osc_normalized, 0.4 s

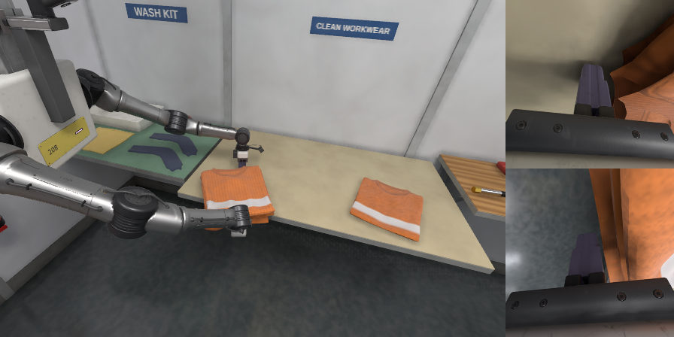R 632 -2 814, -5 53 -85, -8 84 53, 0. L 619 411 820, 2 -14 -99, 9 -99 14, 0. Base. Camera 675 -666 1555, 0 82 -57, 100 3 5

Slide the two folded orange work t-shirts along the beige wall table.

[-0.007, 0.090, -0.002, 0.001, -0.007, 0.003, 1.00, 0.000, 0.000, 0.000, 0.000, 0.000, 0.000, 1.00, 0.000, 0.000, 0.000]
